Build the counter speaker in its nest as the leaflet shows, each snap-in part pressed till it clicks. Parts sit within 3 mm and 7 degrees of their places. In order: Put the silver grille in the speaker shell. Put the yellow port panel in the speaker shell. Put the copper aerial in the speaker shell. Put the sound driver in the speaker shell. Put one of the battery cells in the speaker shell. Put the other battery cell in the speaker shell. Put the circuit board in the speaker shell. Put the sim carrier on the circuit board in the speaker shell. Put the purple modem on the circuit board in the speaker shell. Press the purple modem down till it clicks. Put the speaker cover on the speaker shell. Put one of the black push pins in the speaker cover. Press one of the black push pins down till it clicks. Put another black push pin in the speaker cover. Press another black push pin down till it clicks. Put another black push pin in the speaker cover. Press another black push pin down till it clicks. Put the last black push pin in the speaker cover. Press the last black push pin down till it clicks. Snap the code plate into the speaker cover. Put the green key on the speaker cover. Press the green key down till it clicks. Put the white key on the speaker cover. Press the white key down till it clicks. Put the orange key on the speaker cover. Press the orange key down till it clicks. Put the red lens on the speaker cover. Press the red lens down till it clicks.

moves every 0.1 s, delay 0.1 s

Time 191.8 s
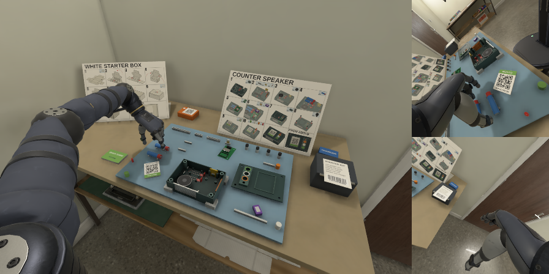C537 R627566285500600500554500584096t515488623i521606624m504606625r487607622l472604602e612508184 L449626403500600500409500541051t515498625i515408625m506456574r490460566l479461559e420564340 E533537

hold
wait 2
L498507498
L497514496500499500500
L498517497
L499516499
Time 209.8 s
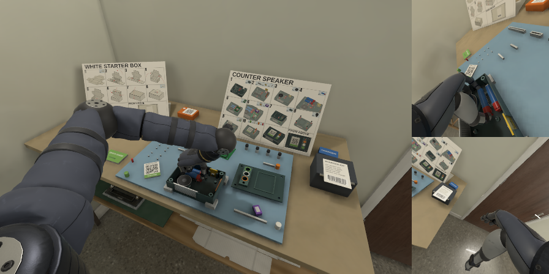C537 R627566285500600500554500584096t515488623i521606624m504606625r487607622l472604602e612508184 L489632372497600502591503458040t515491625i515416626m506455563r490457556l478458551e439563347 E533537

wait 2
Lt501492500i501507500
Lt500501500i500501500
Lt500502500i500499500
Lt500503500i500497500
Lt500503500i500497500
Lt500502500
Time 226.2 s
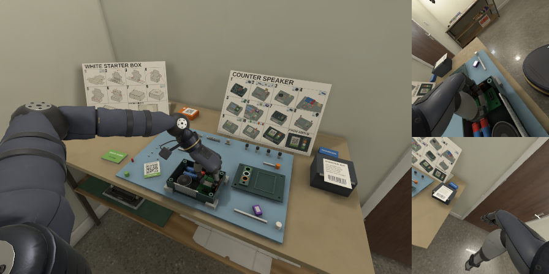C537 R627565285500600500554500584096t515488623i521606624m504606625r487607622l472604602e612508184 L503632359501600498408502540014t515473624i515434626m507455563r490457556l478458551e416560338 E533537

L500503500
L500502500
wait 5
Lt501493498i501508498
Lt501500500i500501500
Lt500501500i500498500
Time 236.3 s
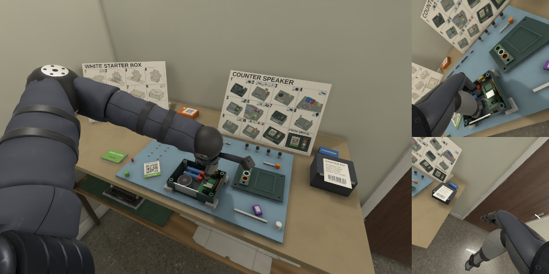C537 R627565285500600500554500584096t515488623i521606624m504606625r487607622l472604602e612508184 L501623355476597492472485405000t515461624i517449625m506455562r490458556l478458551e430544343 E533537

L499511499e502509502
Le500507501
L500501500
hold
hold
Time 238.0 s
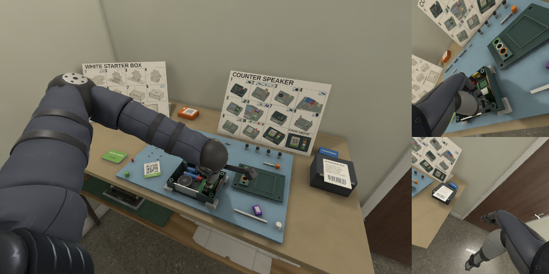C537 R627566285500600500554500584096t515488623i521606624m504606625r487607622l472604602e612508184 L502629355476597491480487403000t515461624i517449625m506455562r490458556l478458551e434547345 E533537

L502502503
L503501501500501500500
L503501499500503499500t503491497r500499500
L501501499499508495500
L498501500498512491500
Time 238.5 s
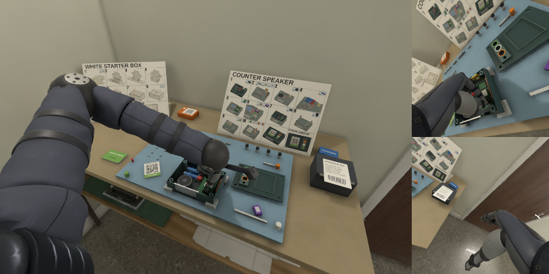C537 R627566285500600500554500584096t515488623i521606624m504606625r487607622l472604602e612508184 L503629355478597492474486404000t514461624i517448625m506455562r490457556l478458551e432548345 E533537

L495501500498514487500
L495501500499512486500e456519483
L495502498502505488500t505491497e468518486
L495502497506497490500
L496503496508493493500
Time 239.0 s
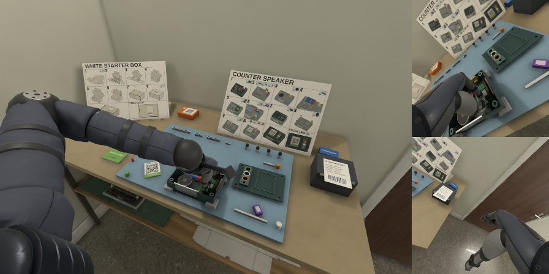C537 R627566285500600500554500584096t515488623i521606624m504606625r487607622l472604602e612508184 L502630355499600497460497408000t515461624i517448626m506455562r490457556l478458551e416555338 E533537

L497504495508492496500
L498504496505494498500
hold
hold
hold
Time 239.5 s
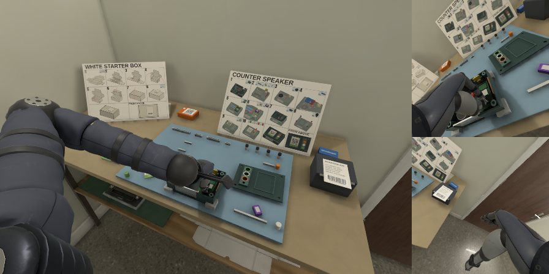C537 R627566285500600500554500584096t515488623i521606624m504606625r487607622l472604602e612508185 L501630354503600505468506406000t516460624i517448626m506455562r490457556l478458551e415557338 E533537

hold
L499500500
L499496500499499501500
L501496501497496505500
L502496502494493509500
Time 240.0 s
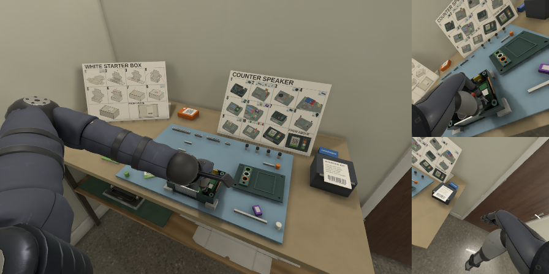C537 R627566285500600500554500584096t515488623i521606624m504606625r487607622l472604602e612508184 L501629354499600503470502405000t516461624i517448626m506455562r490457556l478458551e417556339 E533537

L503497503492491510500
L503497503492491510500
L502498501495494506500
L500499500t502492498
L499500500
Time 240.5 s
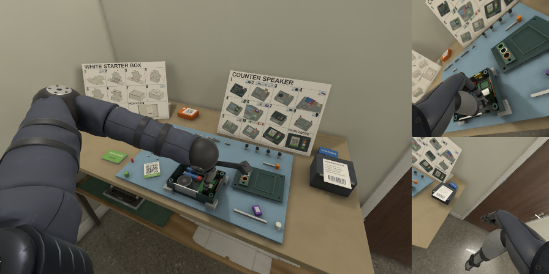C537 R627566285500600500554500584096t515488623i521606624m504606625r487607622l472604602e612508184 L501628354487599491482489402000t516461624i517448626m506455562r490457556l478458551e426553343 E533537

hold
hold
hold
hold
hold
L500500499502499502500e507496502
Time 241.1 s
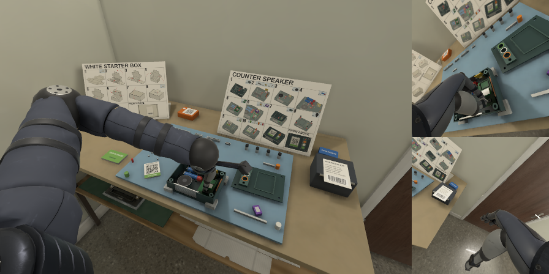C537 R627566285500600500554500584096t515488623i521606624m504606625r487607622l472604602e612508184 L501628354487599491482489402000t516461624i517448626m506455562r490457556l478458551e426553343 E533537

L501501498503499503500
L502502498
L501504499
L499504500
L499503501
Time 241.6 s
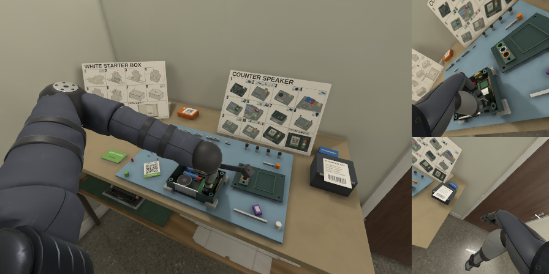C537 R627565285500600500554500584096t515488623i521606624m504606625r487607622l472604602e612508184 L502628354484599494483491402000t516461624i517448626m506455562r490457556l478458551e429552344 E533537

L500502501
L501501502
L502501503
L502501504
L503501502
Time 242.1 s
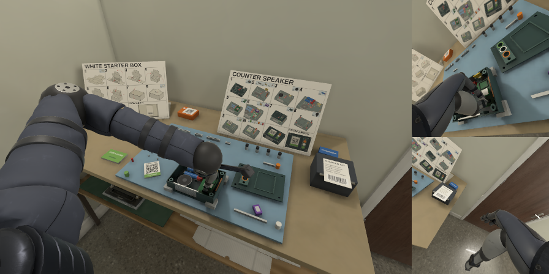C537 R627565285500600500554500584096t515488623i521606624m504606625r487607622l472604602e612508184 L502629355484599494483491402000t516461624i517448626m506455562r490457556l478458551e430552344 E533537

L504500499501502499500
L501500499500508495500
L498500500499513491500
L496501500498514488500
L495501500499512486500
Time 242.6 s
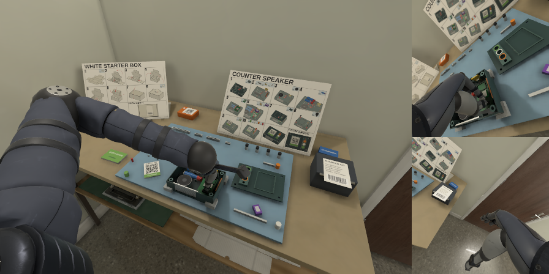C537 R627565285500600500554500584096t515488623i521606624m504606625r487607622l472604602e612508184 L503629355493600495469493405000t516461624i517448626m506455562r490457556l478458551e420554340 E533537

L495501499503505487500
L496502497506497490500
L497502496508492494500
L498502495508491497500
L499501497505495498500e506499503
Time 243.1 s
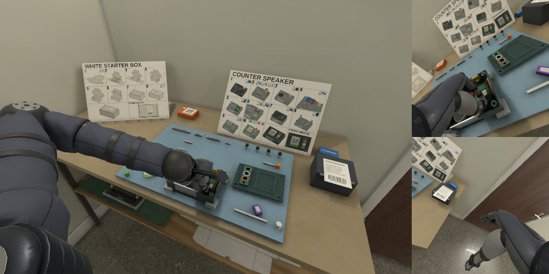C537 R627565285500600500554500584096t515488623i521606624m504606625r487607622l472604602e612508184 L501630354510599504469507405000t516461624i517448626m506455562r490457556l478458551e412559336 E533537

hold
hold
hold
hold
Lt501496498i501505498
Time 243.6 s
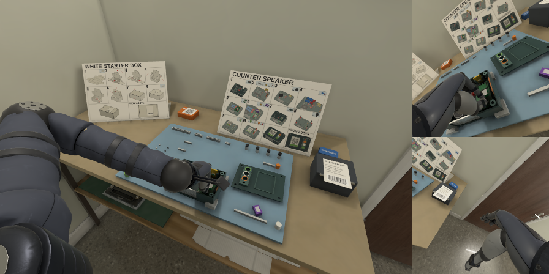C537 R627566285500600500554500584096t515488623i521606624m504606625r487607622l472604602e612508184 L501631354511599507472510405000t516461624i517449625m506455562r490457556l478458551e413558336 E533537

Lt500499500i500501500
Lt500501500i500498500
Lt500503500i499497500
Lt500504500i499496500
Lt500506500i499489500m500501503r500501502l500501501
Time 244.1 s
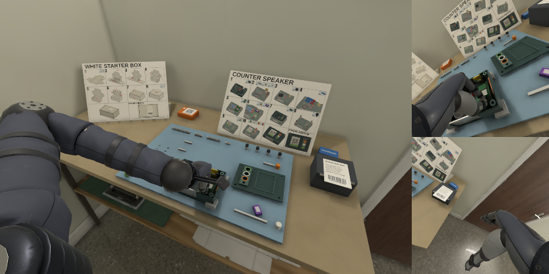C537 R627566285500600500554500584096t515488623i521606624m504606625r487607622l472604602e612508184 L501630354511599507472510405000t516465625i517449626m506455562r490457556l478458551e413558336 E533537

Lt500505500i499487499m500501506r500500504l501502505
Lt500502500i499490500m500501504r500501504l500501503
Lt499500500i499497500m500501506l501502505
Lm500500505r500503504
L499497499m500500505r500502504l501501504
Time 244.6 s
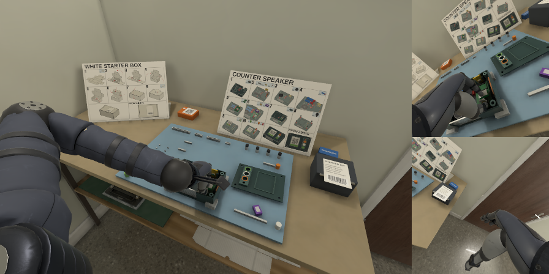C537 R627566285500600500554500584096t515488623i521606624m504606625r487607622l472604602e612508184 L501630354511599507472510405006t516468624i515436626m506457570r490458561l479461556e413558336 E533537

L499491500t499501500l500500502
L499486500i500501500m500500502r500500502
L498484500r500500502l500500501
L497485501
L497487501
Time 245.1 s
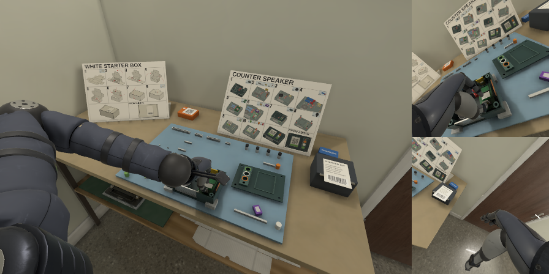C537 R627566285500600500554500584096t515488623i521606624m504606625r487607622l472604602e612508184 L500624354511599507472510405006t515469624i515438626m506457574r490460566l479461560e410557334 E533537

L498491501
hold
L500499500
hold
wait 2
L508500497500498500500t501508500i500492500
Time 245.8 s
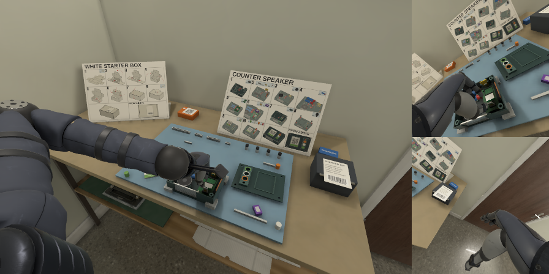C537 R627566285500600500554500584096t515488623i521606624m504606625r487607622l472604602e612508184 L500621354511599507471510405006t515469624i515438626m506456574r490460566l479461560e409556333 E533537

L518500493499496501500t501510500i500490500
L528499489499494502500t500508500
L535499487498492502500e555492526
L540499485497489502500e567492524
L542498484497486502500e573494519
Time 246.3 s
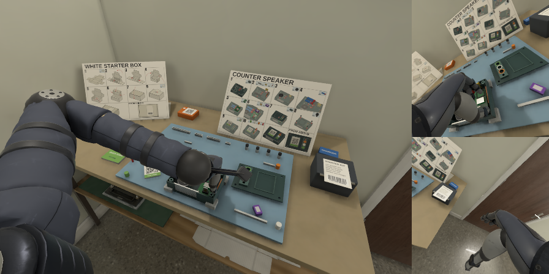C537 R627565285500600500554500584096t515488623i521606624m504606625r487607622l472604602e612508184 L513621349508600506482507402021t515478624i515428626m506456574r490460566l479461560e434553345 E533537

L542499483497485503500e572497513
L540501484497486503500e568501505
L535503486498487503500e556504501
L528505489498488502500e546506497
L521508492498490502500
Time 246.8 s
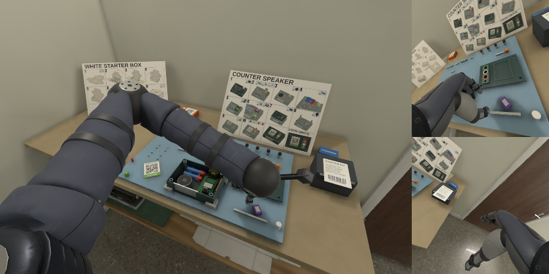C537 R627565285500600500554500584096t515488623i521606624m504606625r487607622l472604602e612508184 L534622341502600502509502400021t515478624i515428626m506456574r490460566l479461560e467554348 E533537

L515510494499493502500
L508511497499496501500
L503510499500498500500
L500506500500499500500
hold
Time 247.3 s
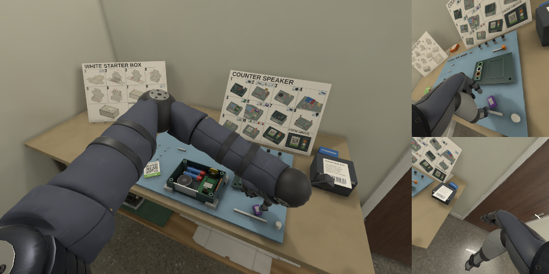C537 R627565285500600500554500584096t515488623i521606624m504606625r487607622l472604602e612508184 L540627338500600500519500402021t515478624i515428626m506456574r490460566l479461560e475557347 E533537

L500500500
hold
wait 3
L502504501
L505510503500501500500
L507513503
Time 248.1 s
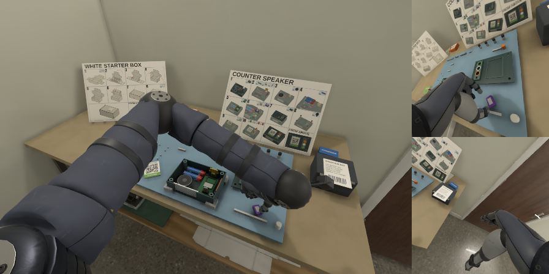C537 R627565285500600500554500584096t515488623i521606624m504606625r487607622l472604602e612508184 L541628339500600500518500402021t515478624i515428626m506456574r490460566l479461560e476559347 E533537

L508514503
L505513502
L502511501
L499508500
L497505500
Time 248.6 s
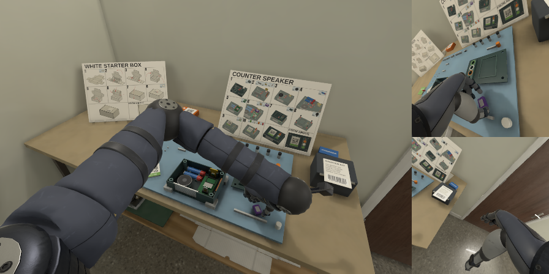C537 R627565285500600500554500584096t515488623i521606624m504606625r487607622l472604602e612508184 L543635340499600500518500402021t515478624i515428626m506456574r490460566l479461560e478563346 E533537

L496503500
L496502500
hold
hold
hold
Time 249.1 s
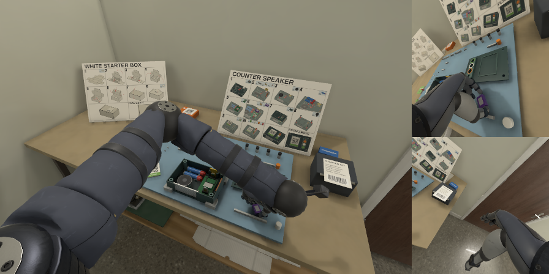C537 R627565285500600500554500584096t515488623i521606624m504606625r487607622l472604602e612508184 L542636340500600500518500402020t515478624i515428626m506456574r490460566l479461560e477563347 E533537

Lt500495500i500506500
hold
Lt500495500i500506500
Lt500499500i500503499
Lt500494499i501508498m500500499r500499499l500500499
Lt501488497i502513496m500500497r500500497l501500497
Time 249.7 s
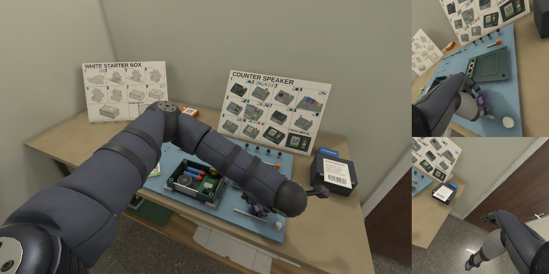C537 R627565285500600500554500584096t515488623i521606624m504606625r487607622l472604602e612508184 L542636340500600500518500402015t515475625i515433626m506456574r490460566l479461560e477563347 E533537

Lt501485496i502515496
Li501514496m500500497r500500497l501499497
Lt501485496m500500497r500500497l501500497
Lm500500497r500500497l500500498
L499497500m500500497r500500497l500500498e500496500
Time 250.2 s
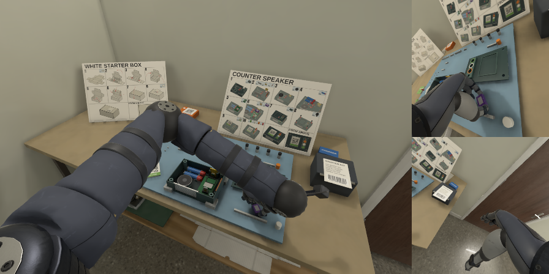C537 R627565285500600500554500584096t515488623i521606624m504606625r487607622l472604602e612508184 L542636340500600500518500402013t515473624i515434625m507456569r490460561l479461555e477563347 E533537

L499492500e498492501
L499489500500502500500m500500497r500499497l500499498e496490502
L498489501500506500500
L496488503499511499500m500500497l500499498
L493488506499516499500m500499498r499499499
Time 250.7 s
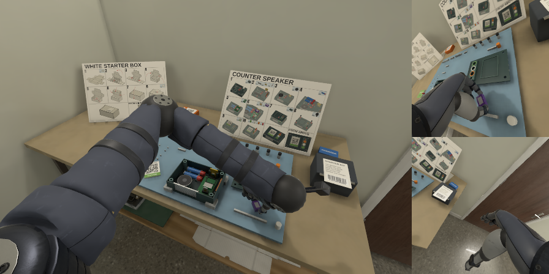C537 R627565285500600500554500584096t515488623i521606624m504606625r487607622l472604602e612508184 L541631340500600500509500400013t515473624i515434625m507456565r491459557l479460552e473558348 E533537

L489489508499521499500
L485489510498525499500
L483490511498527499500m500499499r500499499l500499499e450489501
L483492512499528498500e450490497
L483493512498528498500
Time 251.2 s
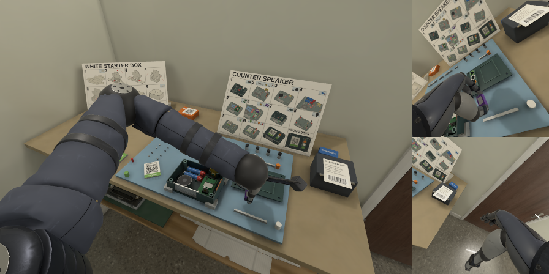C537 R627565285500600500554500584096t515488623i521606624m504606625r487607622l472604602e612508184 L533626346501600497462498407014t515473624i515434625m507455563r490458556l478458551e449553348 E533537

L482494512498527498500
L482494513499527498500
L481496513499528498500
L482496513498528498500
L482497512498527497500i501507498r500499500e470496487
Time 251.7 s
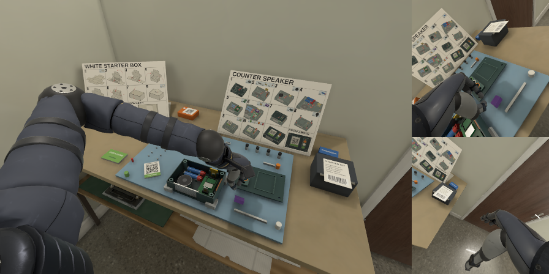C537 R627565285500600500554500584096t515488623i521606624m504606625r487607622l472604602e612508184 L523623352502600493421497439000t516460621i517446622m507454562r490458556l478458551e425552342 E533537

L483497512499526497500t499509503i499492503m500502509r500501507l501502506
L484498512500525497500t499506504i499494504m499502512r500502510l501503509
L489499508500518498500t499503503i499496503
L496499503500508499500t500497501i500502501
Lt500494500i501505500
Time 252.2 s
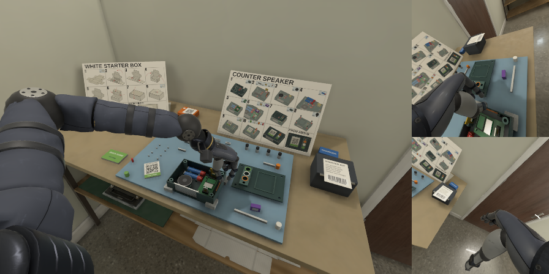C537 R627565285500600500554500584096t515488623i521606624m504606625r487607622l472604602e612508184 L517622357504600491404501471001t515465625i516441626m506457574r490460566l479461559e417552338 E533537

Lt500494500i501506500
L501500499t500503500i500499500
L505500492501504500500t500514500i499487500
L512500483502509500500t499520500i498479500
L518499475503515500500t500515500
